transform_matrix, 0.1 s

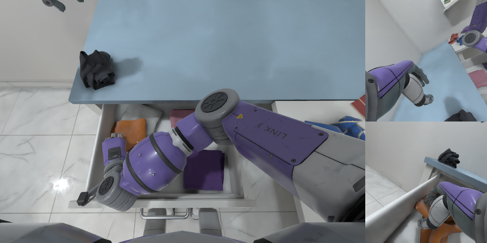R 252 241 704, 14 28 -95, 95 24 21, 45, tips 15 17 124, 21 76 126, 4 77 125, -13 77 122. L 511 241 1043, 9 -24 -97, -33 91 -26, 31, tips 15 -24 124, 21 -70 125, 4 -70 125, -12 -70 122. Base. Head 0 69. Camera 153 0 1251, 36 0 -93, 0 -100 0
right matrix: -0.285 0.949 0.136 0.252 0.929 0.238 0.285 0.241 0.237 0.208 -0.949 0.704; gripper: 0.045; thumb: 0.015 0.017 0.124; index: 0.021 0.076 0.126; middle: 0.004 0.077 0.125; ring: -0.013 0.077 0.122
left matrix: -0.940 -0.328 0.093 0.511 -0.341 0.908 -0.243 0.241 -0.005 -0.261 -0.965 1.043; gripper: 0.031; thumb: 0.015 -0.024 0.124; index: 0.021 -0.070 0.125; middle: 0.004 -0.070 0.125; ring: -0.012 -0.070 0.122
base: 0.000 0.000 0.000
head: -0.001 1.200

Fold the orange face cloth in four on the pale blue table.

right matrix: -0.285 0.948 0.138 0.252 0.928 0.238 0.286 0.240 0.238 0.210 -0.948 0.699; gripper: 0.044
left matrix: -0.940 -0.328 0.093 0.511 -0.341 0.908 -0.243 0.241 -0.005 -0.260 -0.965 1.043; ring: -0.012 -0.069 0.122
